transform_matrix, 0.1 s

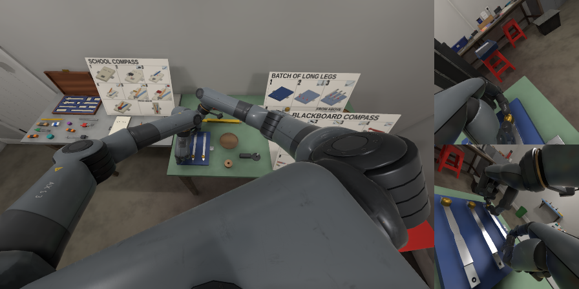R 564 -88 21, -2 14 -99, -14 98 14, 0, tips 35 77 94, 30 110 121, 6 40 65, -13 38 59. L 446 10 24, -1 0 -100, 90 -44 0, 2, tips 17 -32 107, 25 -57 109, 6 -45 64, -14 -43 56. Base. Head -24 61. Camera 109 -26 695, 44 -19 -88, -40 -92 0
right matrix: -0.990 -0.136 -0.021 0.564 -0.138 0.980 0.141 -0.088 0.002 0.142 -0.990 0.021; gripper: 0.000; thumb: 0.035 0.077 0.094; index: 0.030 0.110 0.121; middle: 0.006 0.040 0.065; ring: -0.013 0.038 0.059
left matrix: 0.442 0.897 -0.006 0.446 0.897 -0.442 -0.003 0.010 -0.006 -0.004 -1.000 0.024; gripper: 0.002; thumb: 0.017 -0.032 0.107; index: 0.025 -0.057 0.109; middle: 0.006 -0.045 0.064; ring: -0.014 -0.043 0.056
base: 0.000 0.000 0.000
head: -0.413 1.073

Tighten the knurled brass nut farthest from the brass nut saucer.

right matrix: -0.991 -0.136 -0.021 0.565 -0.137 0.981 0.134 -0.089 0.002 0.136 -0.991 0.019; index: 0.030 0.108 0.122
left matrix: 0.635 0.773 -0.003 0.446 0.773 -0.635 0.005 0.010 0.002 -0.005 -1.000 0.023; gripper: 0.000; thumb: 0.019 -0.044 0.102; index: 0.024 -0.045 0.102; middle: 0.006 -0.044 0.064; ring: -0.013 -0.042 0.057
